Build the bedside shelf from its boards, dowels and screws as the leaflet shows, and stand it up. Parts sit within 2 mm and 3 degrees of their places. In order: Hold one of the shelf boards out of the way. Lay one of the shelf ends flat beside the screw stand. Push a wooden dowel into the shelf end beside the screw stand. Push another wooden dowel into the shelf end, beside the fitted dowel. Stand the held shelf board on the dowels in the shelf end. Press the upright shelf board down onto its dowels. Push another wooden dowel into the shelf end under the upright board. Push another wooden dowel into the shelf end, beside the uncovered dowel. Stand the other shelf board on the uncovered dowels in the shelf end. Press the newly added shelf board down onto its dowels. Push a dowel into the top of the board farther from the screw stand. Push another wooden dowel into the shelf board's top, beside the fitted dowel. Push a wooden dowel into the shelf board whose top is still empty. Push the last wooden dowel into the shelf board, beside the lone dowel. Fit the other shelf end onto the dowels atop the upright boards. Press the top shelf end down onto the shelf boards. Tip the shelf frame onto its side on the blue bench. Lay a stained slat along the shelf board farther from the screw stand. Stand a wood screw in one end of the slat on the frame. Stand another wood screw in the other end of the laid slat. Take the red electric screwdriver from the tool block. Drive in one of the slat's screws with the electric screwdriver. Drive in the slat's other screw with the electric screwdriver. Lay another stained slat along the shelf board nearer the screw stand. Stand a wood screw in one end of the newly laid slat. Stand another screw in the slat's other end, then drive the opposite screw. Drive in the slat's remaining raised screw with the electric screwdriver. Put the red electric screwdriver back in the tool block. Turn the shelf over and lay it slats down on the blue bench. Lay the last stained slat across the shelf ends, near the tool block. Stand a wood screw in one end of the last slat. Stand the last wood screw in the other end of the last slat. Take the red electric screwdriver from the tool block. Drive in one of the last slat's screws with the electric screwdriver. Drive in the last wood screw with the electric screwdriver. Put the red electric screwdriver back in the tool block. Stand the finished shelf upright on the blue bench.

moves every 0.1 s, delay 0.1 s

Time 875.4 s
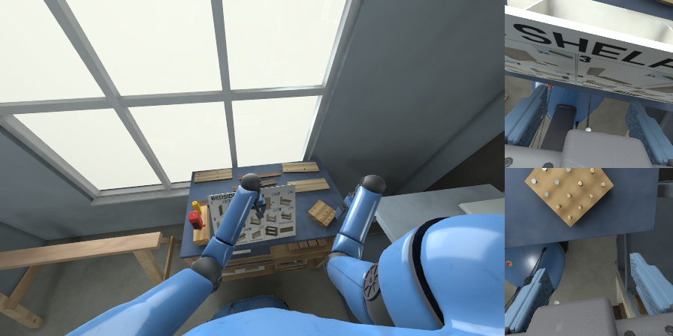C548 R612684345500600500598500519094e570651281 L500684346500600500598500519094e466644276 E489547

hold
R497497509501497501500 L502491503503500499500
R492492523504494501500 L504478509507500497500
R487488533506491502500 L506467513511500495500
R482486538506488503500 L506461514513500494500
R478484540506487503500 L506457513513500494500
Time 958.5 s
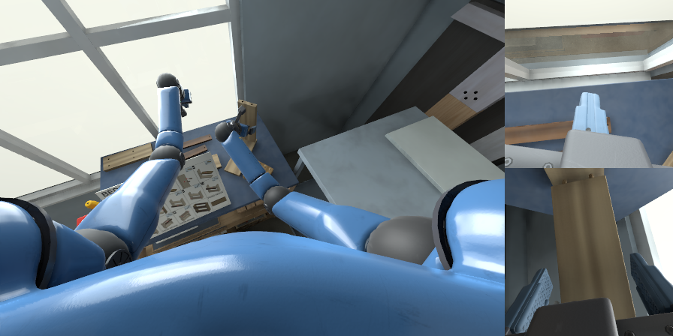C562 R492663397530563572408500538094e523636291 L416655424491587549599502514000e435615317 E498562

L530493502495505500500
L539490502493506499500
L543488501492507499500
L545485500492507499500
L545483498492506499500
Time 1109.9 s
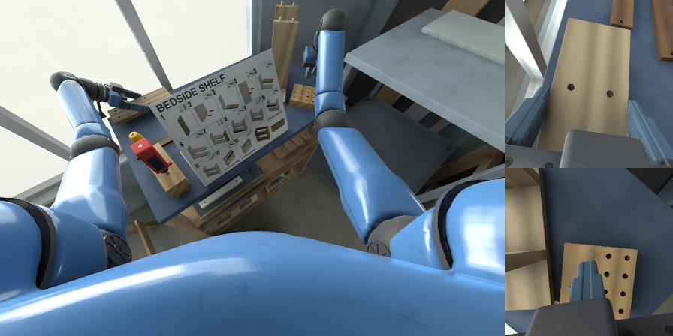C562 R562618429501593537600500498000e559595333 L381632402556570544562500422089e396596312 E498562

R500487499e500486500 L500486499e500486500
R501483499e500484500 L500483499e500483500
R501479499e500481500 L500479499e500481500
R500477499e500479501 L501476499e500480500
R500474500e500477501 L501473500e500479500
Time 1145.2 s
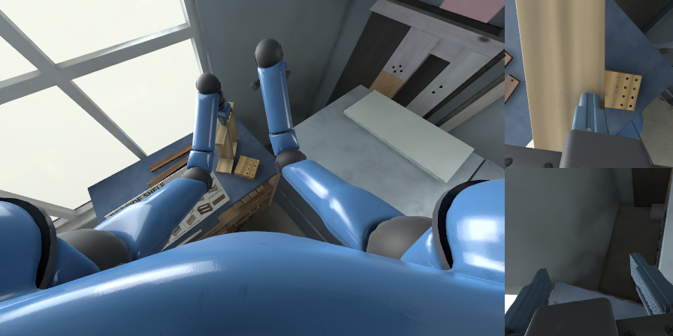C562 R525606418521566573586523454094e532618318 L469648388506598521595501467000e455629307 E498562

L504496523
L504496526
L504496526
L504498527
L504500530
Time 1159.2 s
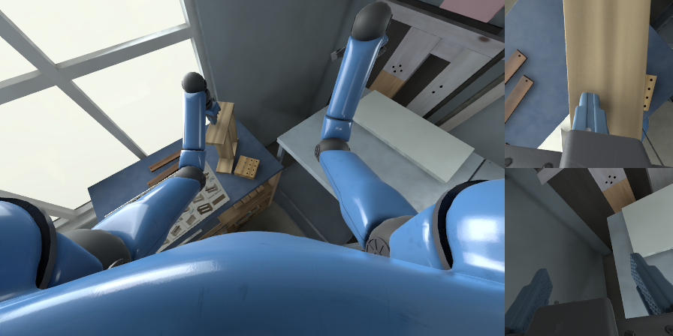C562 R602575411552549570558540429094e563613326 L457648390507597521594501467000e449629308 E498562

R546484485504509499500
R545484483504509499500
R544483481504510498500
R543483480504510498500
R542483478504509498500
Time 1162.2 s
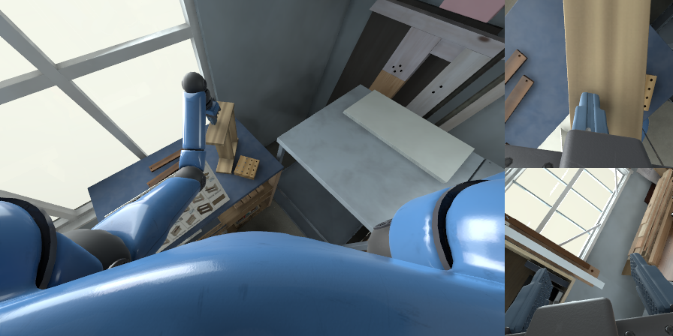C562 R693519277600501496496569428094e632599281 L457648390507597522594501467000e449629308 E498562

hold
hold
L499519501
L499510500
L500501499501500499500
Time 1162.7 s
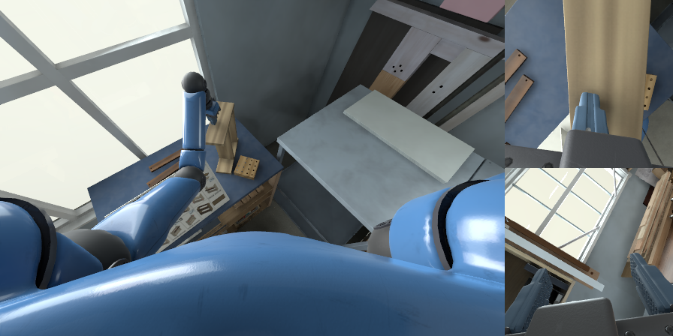C562 R693519276600501495496569428094e632598280 L457648389507598521594501467000e449629308 E498562

L501492500504500498500
L501482501510500496500
L501477500514500495500
L501485499509500497500
hold
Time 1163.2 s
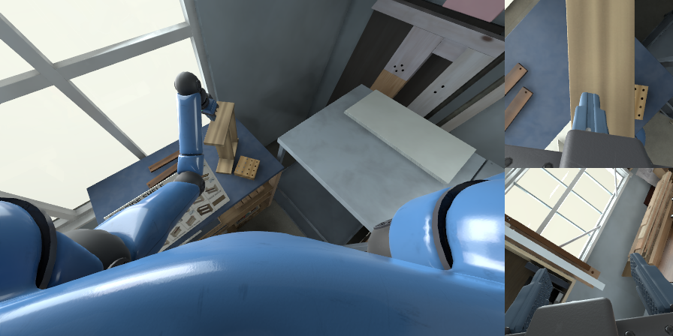C562 R693519276600501495496569428094e633598279 L458641388512593535594500467000e449632303 E498562

R500501501
hold
hold
hold
L499500499
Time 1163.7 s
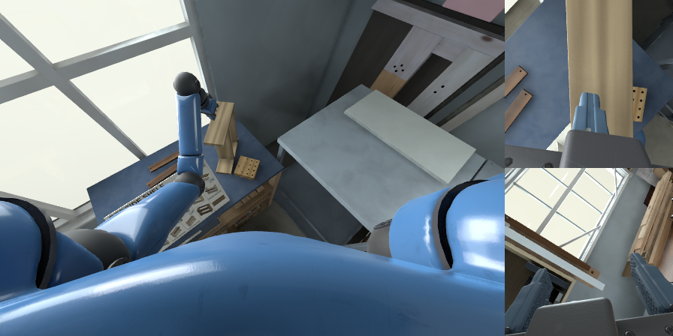C562 R693519276600501495496569427094e632598278 L458641388512593535594500467000e448632302 E498562

hold
hold
L500501500
hold
hold
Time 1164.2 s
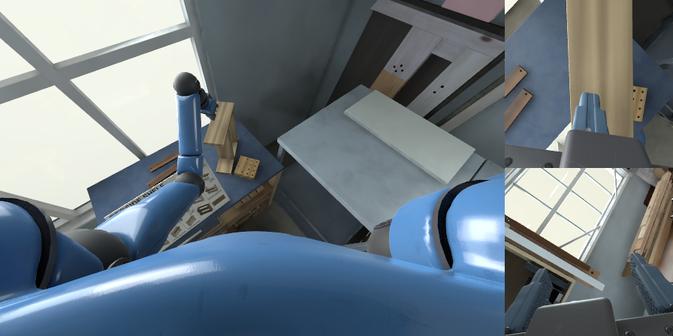C562 R693519276600501495496569428094e632598279 L458641389512593535594500467000e448632303 E498562

B500499496
B502495483
B504490466
B505485451
B505482442
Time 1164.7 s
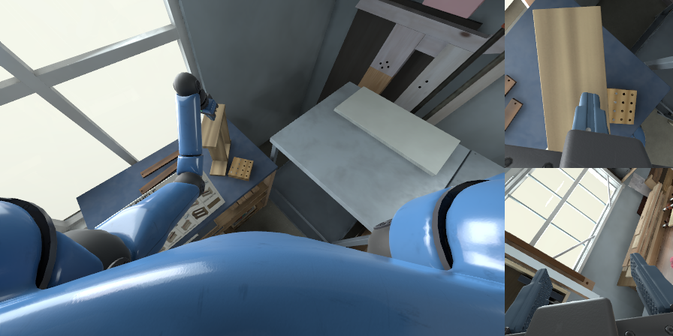C562 R693518276600500495496569428094e633598281 L458641389513593535594499467000e448632301 E498562

B506481439
B506482442
B505485451
B503490465
B501496482
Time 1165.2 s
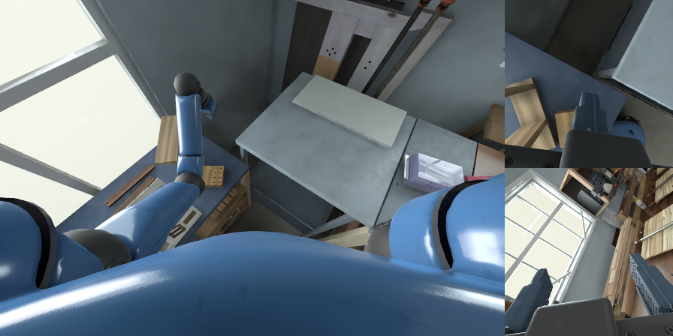C562 R693520276600501495496569427094e629598279 L457641389512593535594500467000e445632301 E498562

B502499489
B506499480
B510497463
B514495449
B516493441
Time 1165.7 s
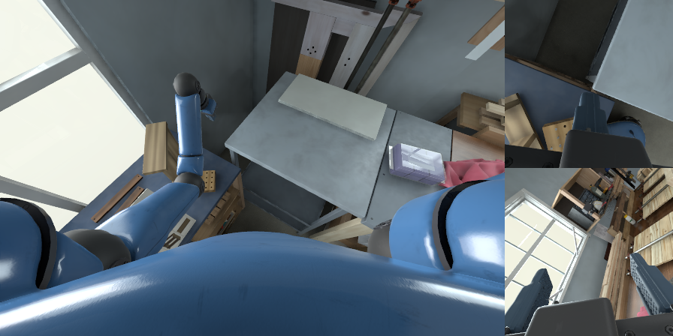C562 R693518276600500495496569428094e634598279 L458641389513593535594499467000e450632303 E498562

B517492439
B515493442
B512495452
B508497467
B504499484
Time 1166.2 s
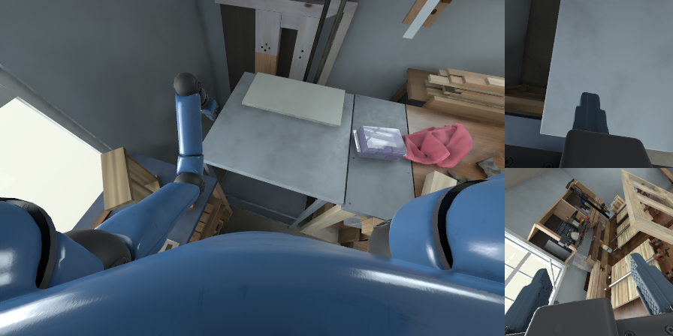C562 R693520276600501495496569427094e630598279 L457641388512593535594500467000e446632300 E498562

hold
hold
hold
hold
hold
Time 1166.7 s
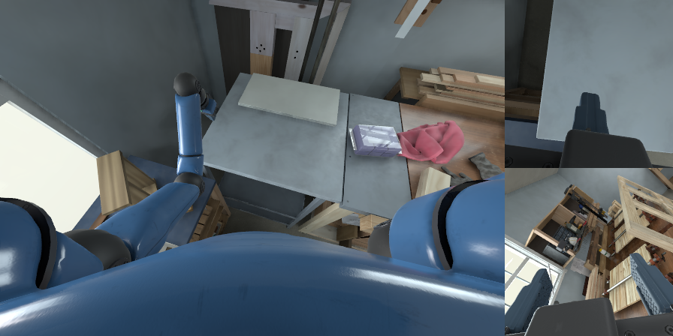C562 R693519276600501495496569428094e633598278 L458641389512593535594500467000e449632302 E498562

hold
hold
hold
hold
L491509496498502504540
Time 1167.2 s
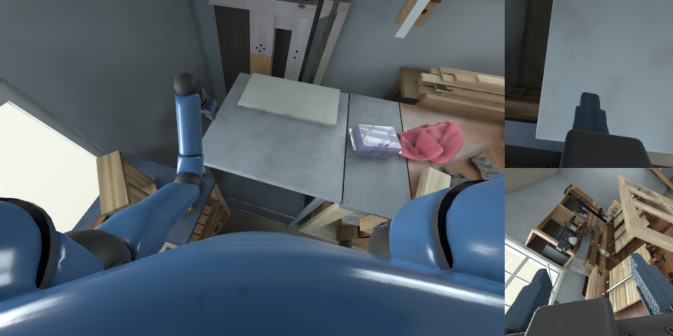C562 R693519276600501495496569428094e632598278 L458641389512593535594500467000e448632302 E498562

L483519492495503509540
L478524489493504512540
L475525487493505513540
L473525484492506514539
L472525482492506514500
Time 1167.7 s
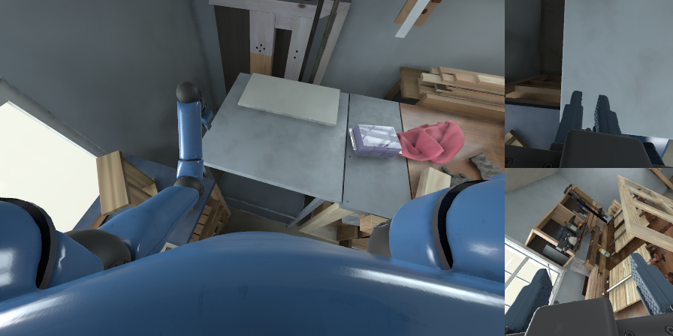C562 R693519276600501495496569428094e632598278 L446653383496597524590514459025e448634299 E498562

L472523481491505514500
L472521479491505515500
L473519478491506515500
L473517477490506514500
L473516476490505514500
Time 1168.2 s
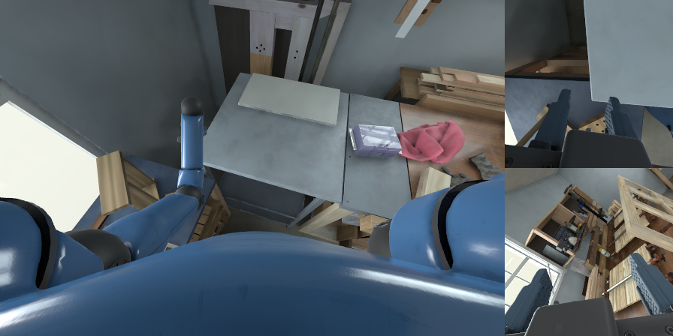C562 R693519276600501495496569428094e632598278 L431665372471595510579529446042e447639293 E498562

L473514475490504514500
L473512474489504514500
L474511474488504513500
L475510474488504513500
L475509473488504513500
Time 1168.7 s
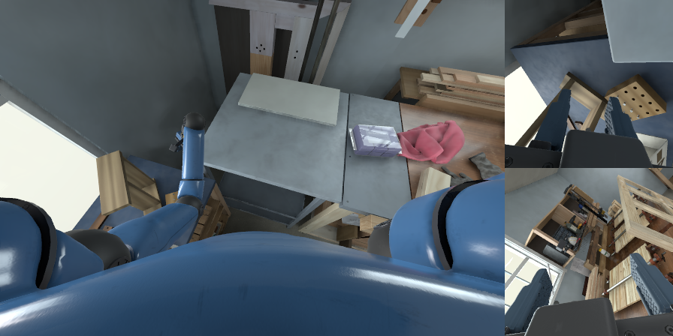C562 R693519276600501495496569428094e632598278 L416672358448585494565535433042e447643285 E498562

L476508472487503512500
L478507473486502511500
L479507473486502511500
L479506473486502510500
L480506473485502509500
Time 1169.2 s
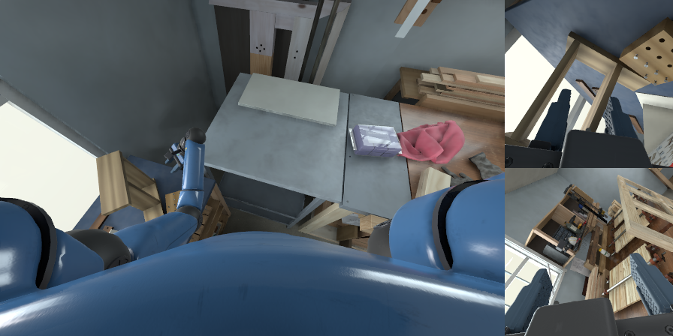C562 R693519276600501495496569428094e632598278 L403676342430568477554529421042e446647278 E498562

L482505474485502509500
L484504475485502509500
L485504476485501508500
L486504478485501507500
L488503480486501506500
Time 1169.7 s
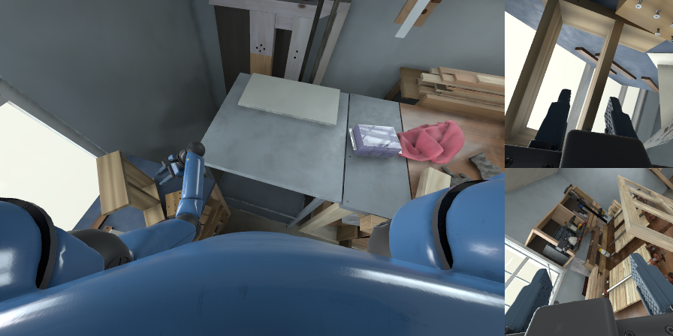C562 R693519276600501495496569428094e632598278 L394679329420547462548512413042e445649271 E498562

L491503483488500505500
L493502486490500503500
L496501492
L499500497499500501500
hold
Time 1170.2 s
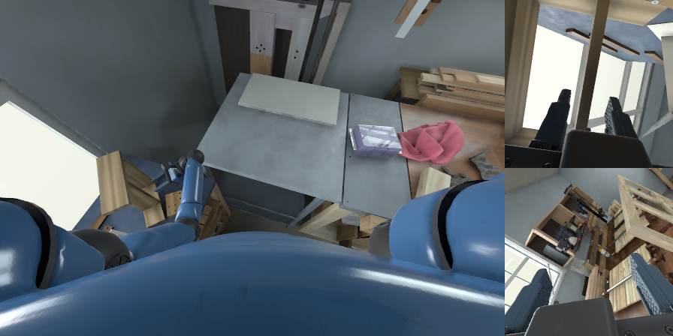C562 R693519276600501495496569428094e632598278 L390680321417535456547500412042e445650268 E498562

hold
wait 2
L500500501
hold
L501499500
hold
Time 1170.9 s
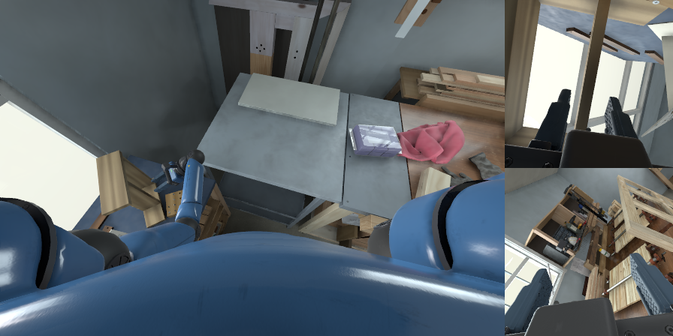C562 R693519276600501495496569428094e632598278 L390680322417534456547500412042e445650268 E498562

hold
hold
L492503496
L484506492
L482507490499501500500
L483507490
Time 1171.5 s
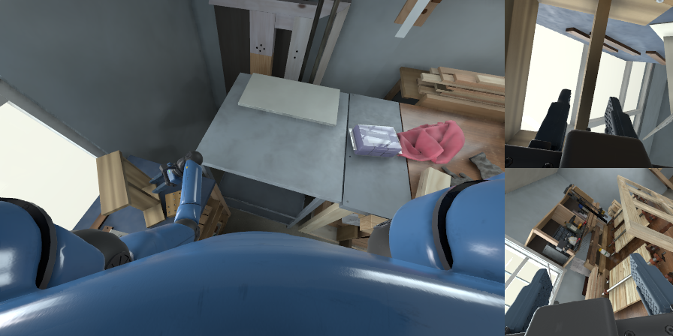C562 R693519276600501495496569428094e632598278 L387681320417534456547500412042e444650267 E498562

L483507490
L484506491
L484506492
L484506492
L485506492
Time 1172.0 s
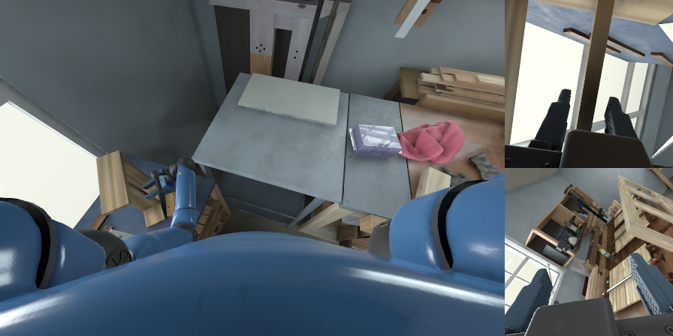C562 R693519276600501495496569428094e632598278 L377685315417534456546499411042e443651263 E498562

L485506492
L484506492
L485506492
L491504495
L498501498
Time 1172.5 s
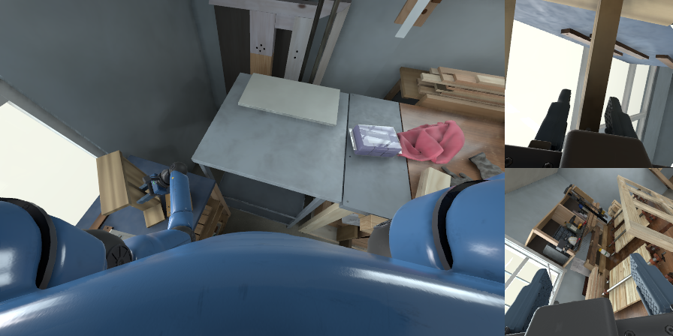C562 R693519276600501495496569428094e632598278 L369689310417534456546500411042e441651262 E498562

hold
L501499500500500500460
L500500500500500500460
L500500500500500500460
hold
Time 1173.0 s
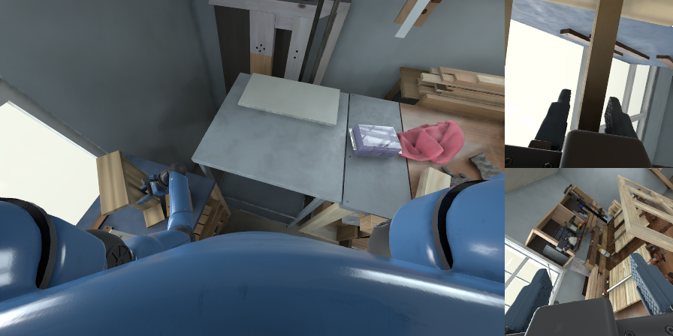C562 R693519276600501495496569428094e632598278 L368689310417534456546500411042e441651261 E498562

L499499500500500500462
hold
L500499500
L500492500
L500485500
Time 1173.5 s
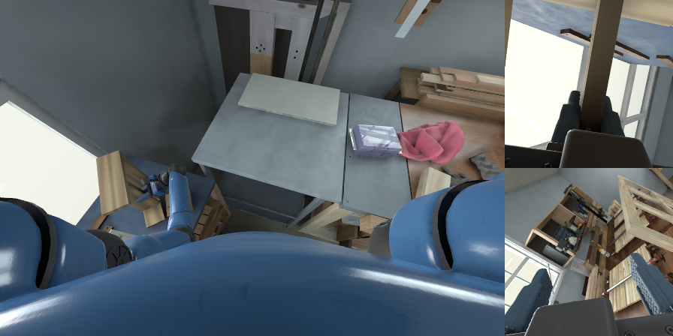C562 R693519276600501495496569428094e632598278 L368689310417534456546499411022e441651261 E498562

L500481500
L501479500
L501485500
hold
hold
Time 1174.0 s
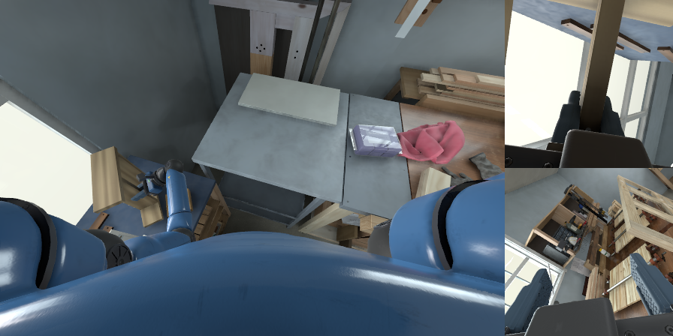C562 R693519276600501495496569428094e633598278 L368682310417535456546498411022e442651260 E498562

hold
L491495505506497500500
L482491510510495498500
L477489514513494497500
L475490515514493496500
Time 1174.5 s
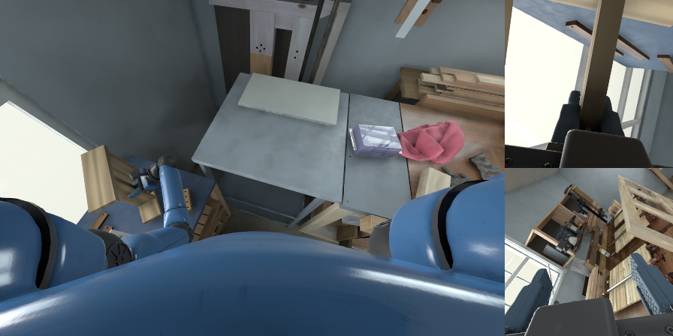C562 R693519276600501495496569428094e633598278 L363680313421542455551504414022e440650264 E498562

L475490515514493496500
L476491515515494496500
L477492515516495496500
L479492516516495495500
L483495516515495495500
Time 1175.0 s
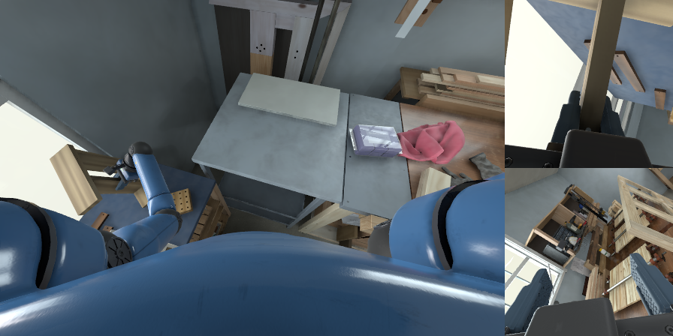C562 R693519276600501495496569427094e633598278 L349677321433563461563520425022e430646274 E498562

L486497516515495495500
L489500516515495494500
L491501516515496494500
L495503516514496493500
L499505515514496492500
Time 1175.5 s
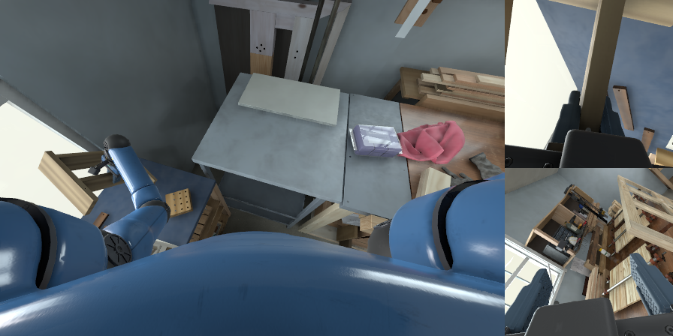C562 R693519276600501495496569427094e633598278 L342679330448582476574529439022e421641280 E498562

L502506515514496492500
L504508514513496492500
L507510514513497491500
L509512512512497490500
L512513509511496489500
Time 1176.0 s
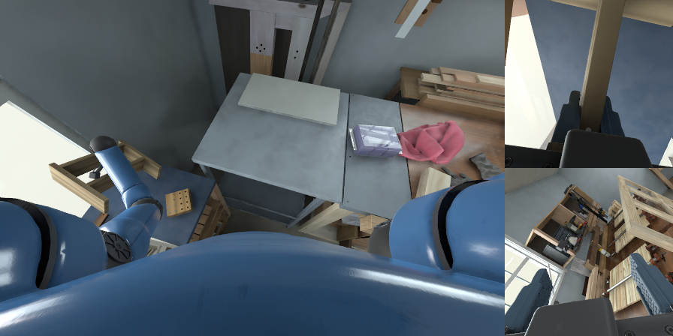C562 R693519276600501495496569428094e633598278 L343686339468595496584527453022e415639281 E498562

L513513507511496489500
L514515504511497489500
L514517501511497488500
L514517498510496488500
L512517494510496489500
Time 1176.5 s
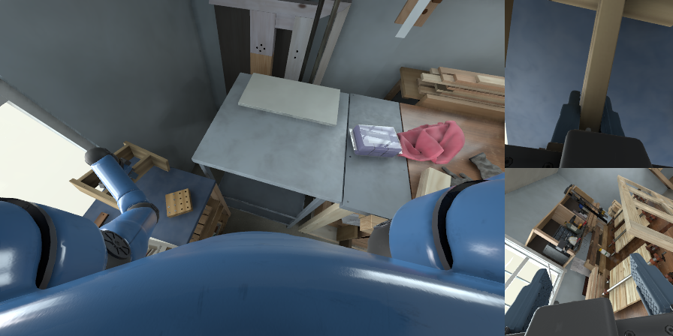C562 R693519276600501495496569428094e633598278 L351696342493599516592512463022e413639278 E498562

L510518488511497489500
L507519483511497490500
L503517486507498494500
L501515492503499499500
L500512497
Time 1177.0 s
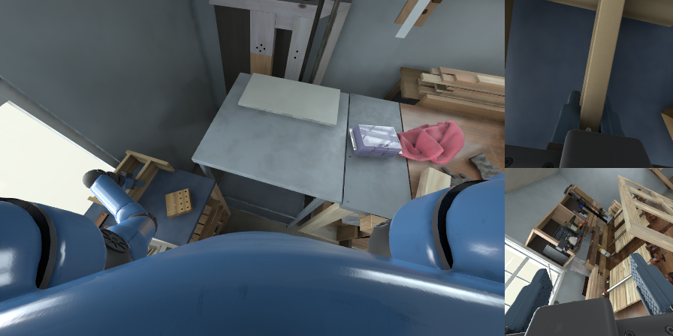C562 R693519276600501495496569428094e633598278 L355708336511594532595499469022e412642270 E498562

L501510498
L500506500
L500503500
L500500499501500501500
hold
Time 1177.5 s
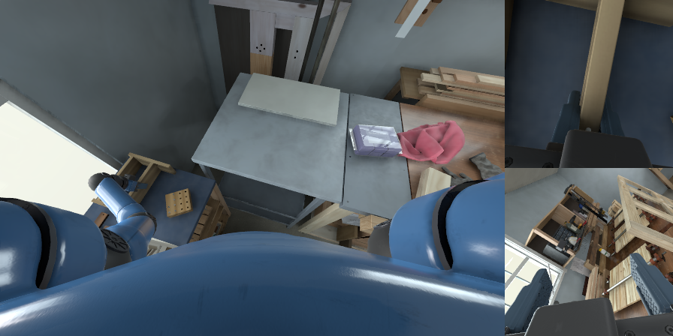C562 R693519276600501495496569428094e633598278 L354713336510594532595500469022e411641270 E498562

hold
hold
E502500
E516496
E542489
E575481
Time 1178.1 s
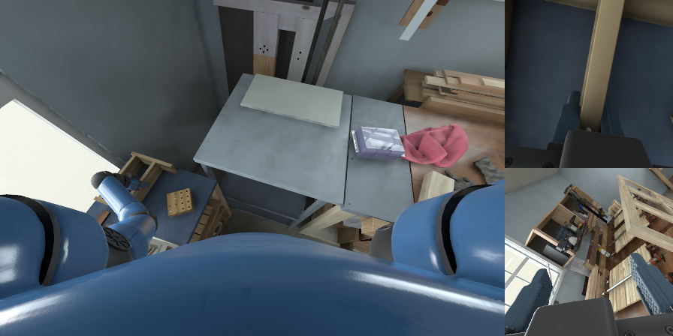C562 R694519269600501492493569428094e634599273 L358713341511594532594500466022e413642273 E500562

E606474
E628468
E640465
E639465
E626469
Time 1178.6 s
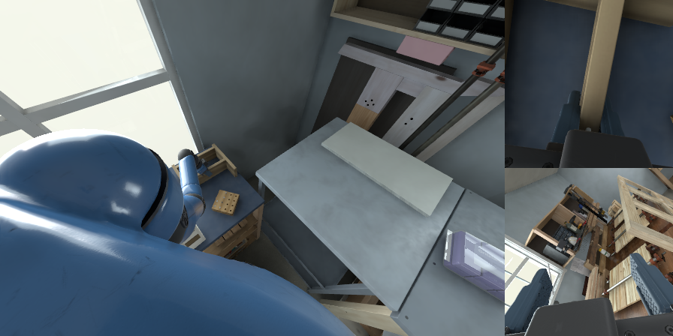C553 R678522147576501435452569445094e632601186 L448716402528594519556500417022e452644315 E536553

E602475
E568483
hold
hold
hold
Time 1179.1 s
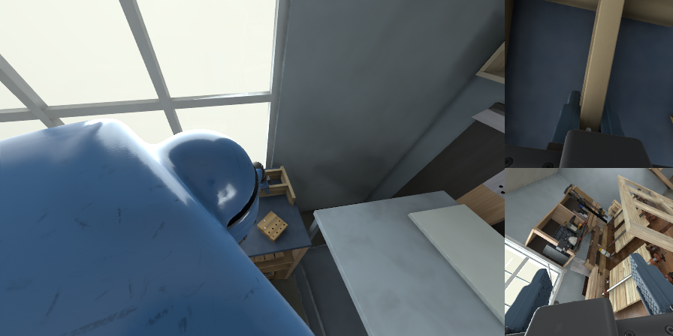C546 R624524078540501409433569471094e599603132 L527718407533594505515500401022e493646327 E561546

hold
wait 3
L500502500500500500520
hold
hold
hold
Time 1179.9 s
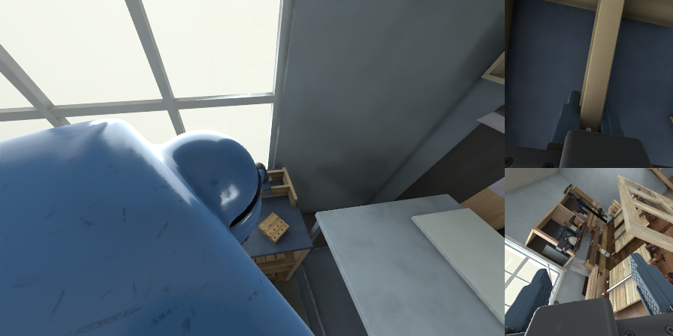C546 R623524077540501408433569472094e599603132 L528718408534594505514500401023e495646328 E562546

hold
hold
L497492499
L493480498
L490473499
